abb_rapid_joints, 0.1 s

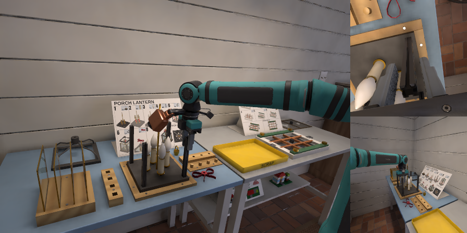R joints -17 -4 102 0 82 -58, 591 159 182, 0 0 -100, -96 27 0, 33. Base. Camera 78 728 555, 69 -65 -31, -67 -74 7
MoveAbsJ [-16.7,-4.1,101.9,-0.2,82.3,-57.9], vmax, fine, tool0;
g_MoveTo 32.8;
Set_base [0.0,0.0,0.0];

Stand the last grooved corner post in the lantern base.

! wait
